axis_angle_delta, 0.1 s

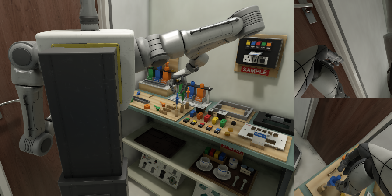R 412 -411 182, 0 0 -100, 37 93 0, 22, tips 16 32 134, 25 70 135, 7 70 135, -11 43 71. L 204 317 441, -28 33 90, 0 -94 35, 104, tips 9 10 133, 25 -112 135, 6 -113 135, -11 -113 131. Base. Camera -701 -161 612, 92 -5 -39, -6 -100 0

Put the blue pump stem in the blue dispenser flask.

right position: -0.1 0.0 -1.5; gripper: 2.2; thumb: 0.0 0.0 0.0; index: 0.0 -0.1 0.0; middle: 0.0 -0.1 0.0; ring: 0.0 0.0 0.0
left position: 0.0 0.0 0.0
base: 0.0 0.0 0.0
